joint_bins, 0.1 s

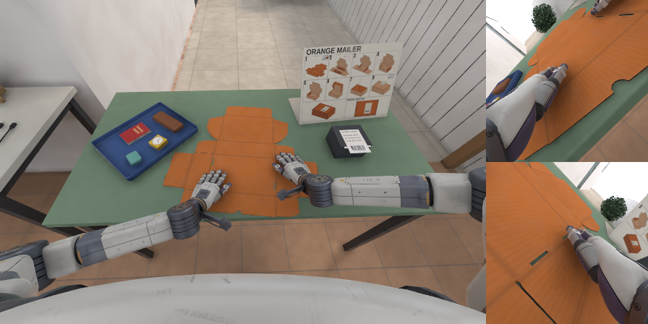R joints 62 49 -109 110 -3 -49 95, 500 -166 750, 19 4 -98, 95 24 19, 30, tips 55 104 75, 27 143 97, 5 154 102, -17 144 99, -40 123 85. L joints 21 43 -71 120 -10 -62 69, 415 101 749, 18 -4 -98, -95 24 -19, 31, tips 56 -104 75, 26 -144 96, 4 -155 100, -19 -145 97, -40 -123 85. Torso joints 703. Base. Head 0 55. Camera 117 1 1405, 58 0 -81, 0 -100 0

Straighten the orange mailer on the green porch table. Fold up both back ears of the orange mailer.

130 126 128 124 131 131 127 39 128 128 128 128 128 128 128 128 128 128 129 127 128 128 128 128 126 128 127 128 127 128 40 128 128 128 128 128 128 128 128 128 128 128 128 128 128 128 128 128 128 128 128 128
